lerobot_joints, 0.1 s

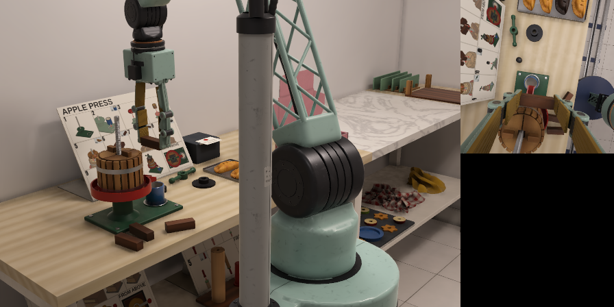R joints 6 22 117 -1 42 79, 654 -70 222, 0 -2 -100, -100 -10 0, 77. Torso joints 64. Base. Camera -640 832 683, 70 -64 -31, -68 -73 -1
{"j1.pos": 5.9, "j2.pos": 21.5, "j3.pos": 116.6, "j4.pos": -1.3, "j5.pos": 41.8, "j6.pos": 79.5, "grip.pos": 44, "t1.pos": 64.3, "forward.pos": 0.0, "left.pos": 0.0, "turn_left.pos": 0.0}

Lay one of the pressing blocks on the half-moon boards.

{"j1.pos": 2.4, "j2.pos": 21.1, "j3.pos": 113.9, "j4.pos": -0.3, "j5.pos": 45.0, "j6.pos": 82.7, "grip.pos": 38, "t1.pos": 64.3, "forward.pos": 0.1, "left.pos": 0.0, "turn_left.pos": 0.0}
